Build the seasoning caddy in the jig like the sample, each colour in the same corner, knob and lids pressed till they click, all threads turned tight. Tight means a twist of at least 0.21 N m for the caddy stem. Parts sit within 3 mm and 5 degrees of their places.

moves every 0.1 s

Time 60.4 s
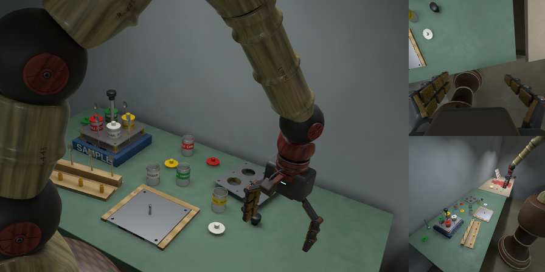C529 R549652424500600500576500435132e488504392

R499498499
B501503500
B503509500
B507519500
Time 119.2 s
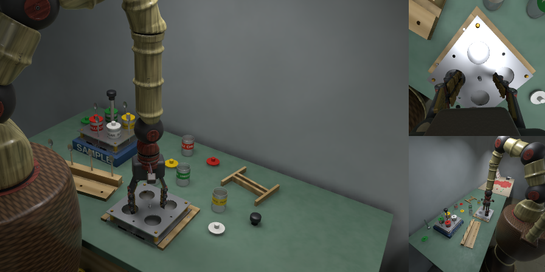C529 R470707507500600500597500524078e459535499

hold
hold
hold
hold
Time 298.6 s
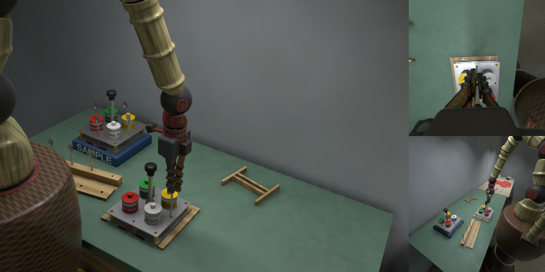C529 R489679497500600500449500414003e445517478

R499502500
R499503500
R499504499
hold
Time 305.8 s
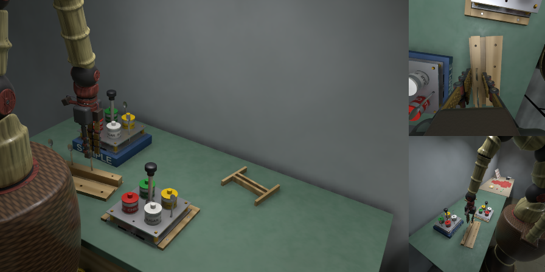C529 R418689555500600500466500406024e407523517

hold
hold
hold
hold
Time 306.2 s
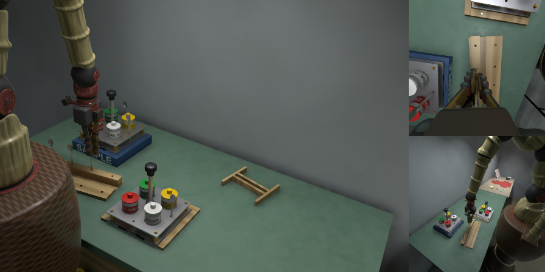C529 R418689555500600500466500406004e407523517

R500491499
R500482499
R500472499
R502466497
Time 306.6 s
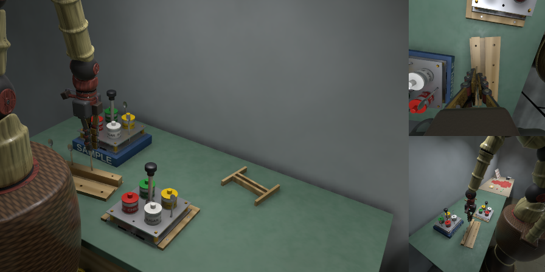C529 R417682555500600501466501406004e405519513

R509465495
R518468492499501500500
R529474487499502500500
R539479484500503500500
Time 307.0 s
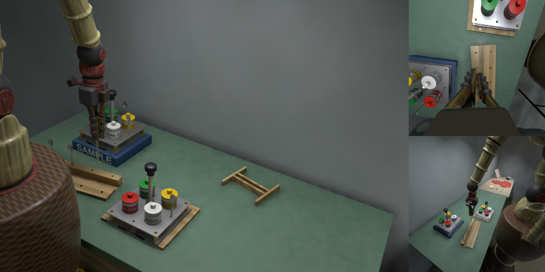C529 R426670551500600500464500407003e407510503

R546485480500504500500
R550487478499504500500
R552489477499504499500
R553489478499504499500
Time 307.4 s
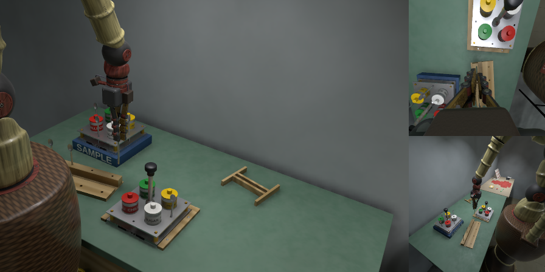C529 R443666543499600501459500409003e415507496

R552490478499503499500
R552491478500503499500
R553494477500504498500
R552498478500504498500
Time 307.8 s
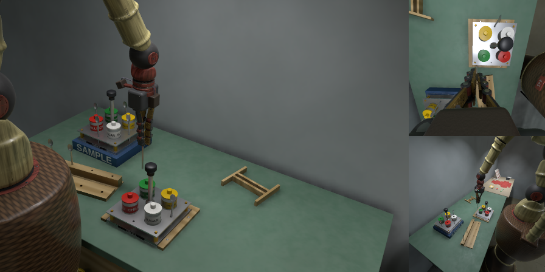C529 R464663533499600501455500411003e424507489

R546507480499504499500
R539516483499504499500
R529520487499503499500
R520519491500502499500
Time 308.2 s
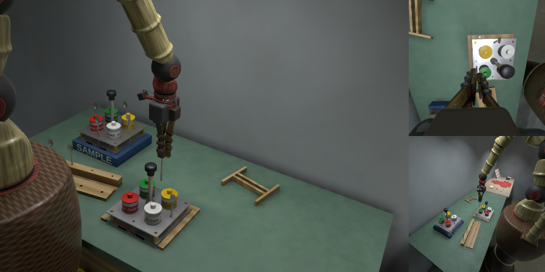C529 R481669525499600500450500413003e434512489

R511515495
R504511496500501499500
hold
hold
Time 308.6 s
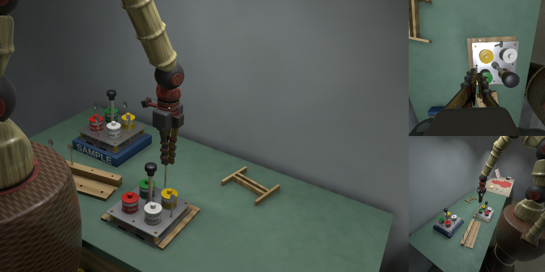C529 R483673524500600500449500414003e438515490

hold
hold
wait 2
R499499500
hold
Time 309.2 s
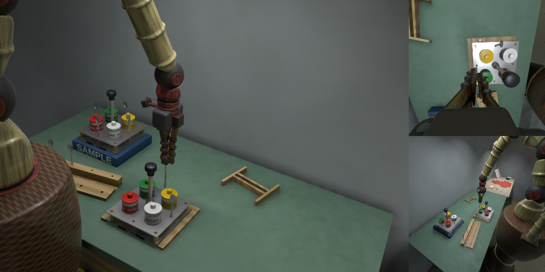C529 R483673524500600500449500414003e438515490

hold
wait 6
R499504499
R499510499499500500500
R499512499
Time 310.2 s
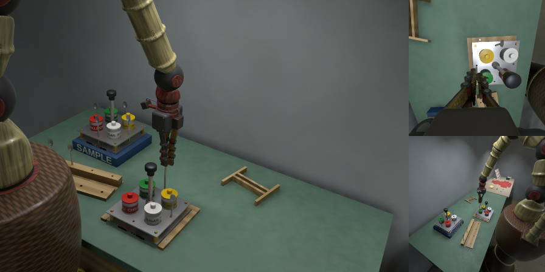C529 R482675524500600499449499414003e439517491

R499510500
R499507499
R499504499
R500502499
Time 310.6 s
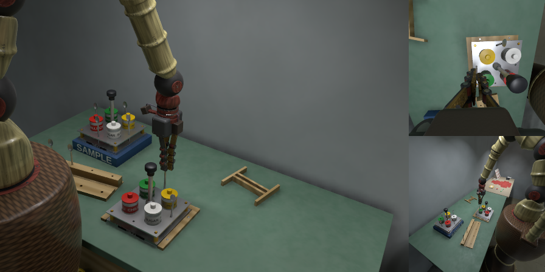C529 R482679524500600499449499414003e441519493

R500503499
R500504499
R500504499
R499502499
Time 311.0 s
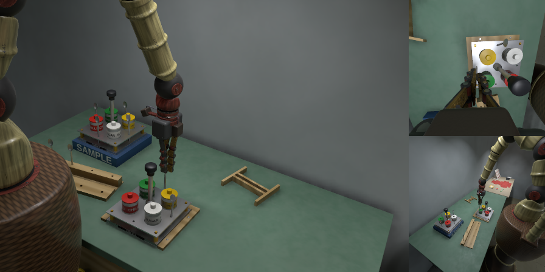C529 R482681524500600499449499414003e442520494

hold
hold
hold
R499504499
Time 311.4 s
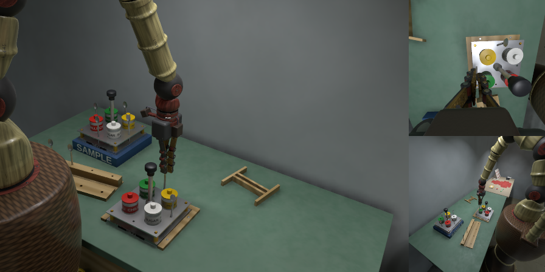C529 R482682524500600499449499414003e442521494

R499510499
R499513499
R500511499
R499507499
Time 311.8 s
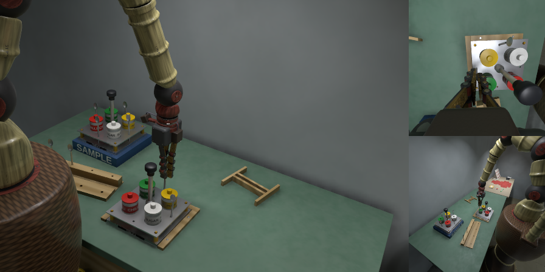C529 R482687524500600499449499414003e444524496

R499503498500500500510
hold
R500499499
hold
hold
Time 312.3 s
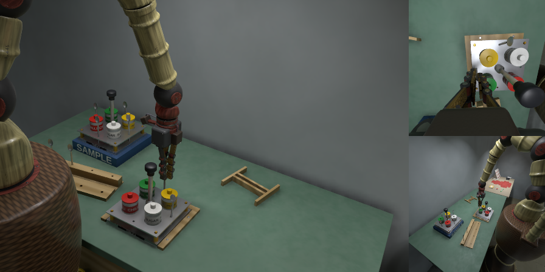C529 R482688524500600499449499414008e445525496

hold
hold
hold
R499497499
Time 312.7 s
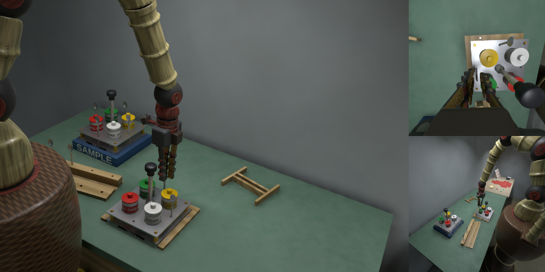C529 R482688524500600499449499414016e445525496

R499491499
R500484499
R500476499
R497471499
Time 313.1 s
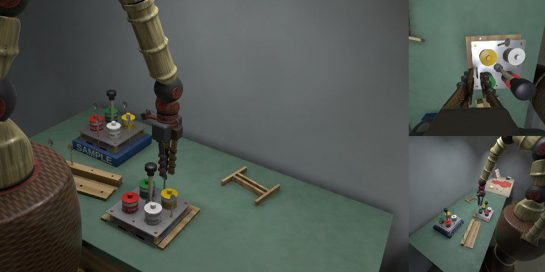C529 R482682524500600499449499414016e442521494

R491471502
R482475506500499501511
R472483510500498501500
R464488514500498500500
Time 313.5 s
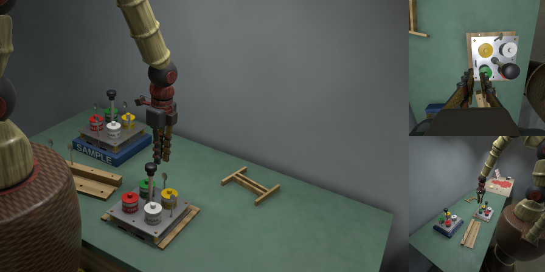C529 R476673527500600499450499413016e435514492

R456495516500498500500
R452498517500497500500
R450500518500497501500
R450500518501497501500
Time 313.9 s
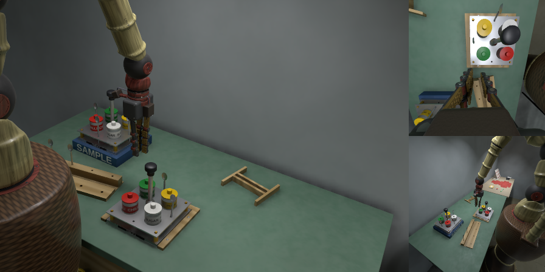C529 R458672535500600498453499412023e424512496

R450500518501497501500
R450501517501497501500
R450501517501497501500
R450500518501497501500
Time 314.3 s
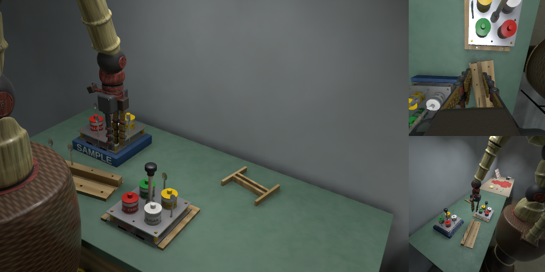C529 R438672544501600499457499410027e414511501

R450500518501497501500
R450500518501497501500
R451501518501497501500
R451501518
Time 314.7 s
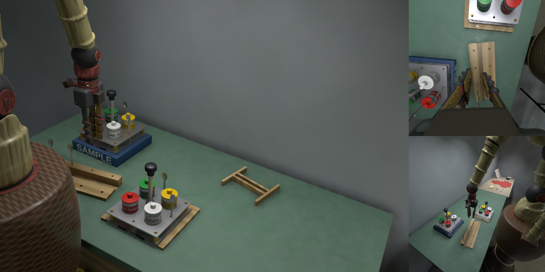C529 R418673553501600499461500408027e403511506

R455505516500498502500
R461509514500497502500
R470512510501497501500
R479511507501498501500
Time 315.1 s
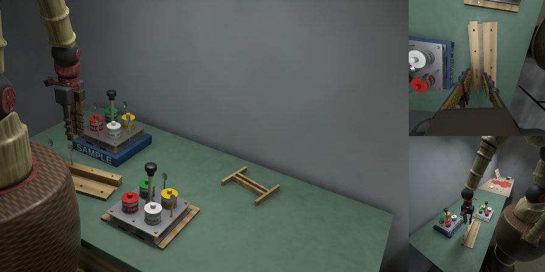C529 R402677560501600499465500407027e395515512

R487509504
R494506502
R498502500
hold
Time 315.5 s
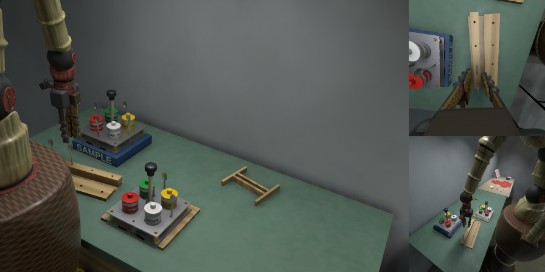C529 R399680562500600499465500406027e394517515

hold
hold
R500499499
hold
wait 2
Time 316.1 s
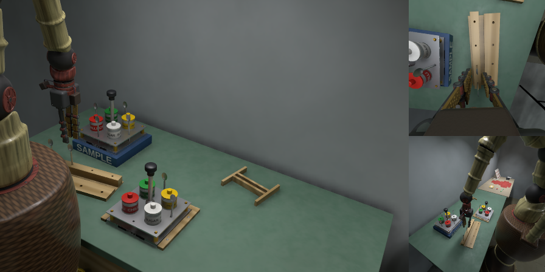C529 R399680562500600500465500406027e394517515

R500498498
R500499498
R500505498
R500512499500499500500
R501515499
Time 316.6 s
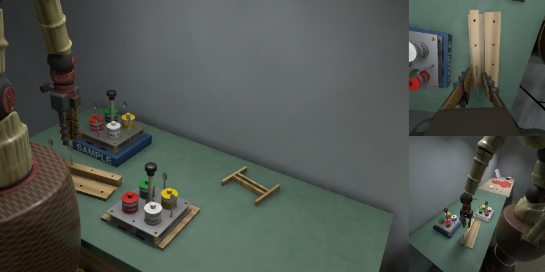C529 R399683562500600500466500406027e394519517

R501514499
R501511499
R500509498501500500473
R500505498
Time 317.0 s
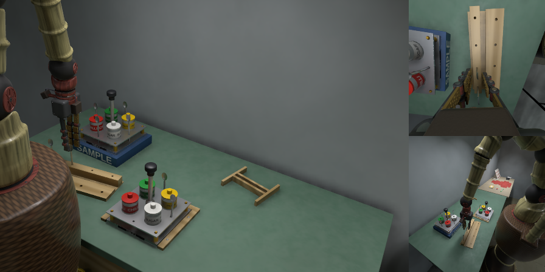C529 R399689562500600500466500406027e395523520

R500503498
hold
hold
hold
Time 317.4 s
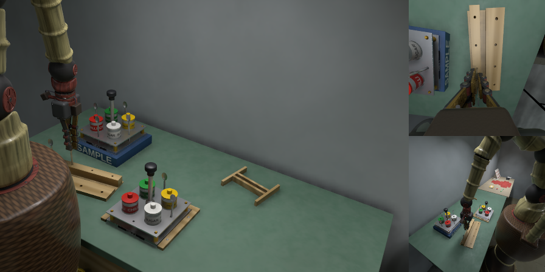C529 R399689562500600500466500406005e395524521

hold
hold
hold
hold
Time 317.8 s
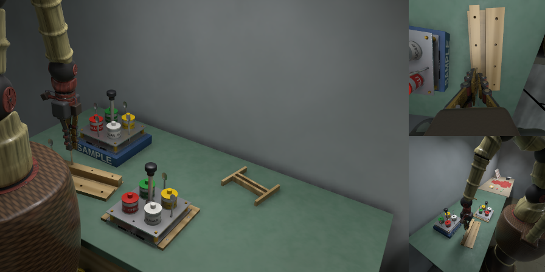C529 R399689562500600500466500406004e395524521

hold
hold
R501498498
hold
